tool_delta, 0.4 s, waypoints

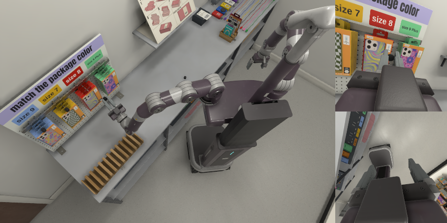R 647 1220 914, 0 100 0, 100 0 10, 94. L -332 1098 574, -66 -32 68, 72 -4 69, 18. Base. Camera 1435, 2 91 42, 100 -2 0

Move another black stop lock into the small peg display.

R500500500 L557463522510527510482 B500500500
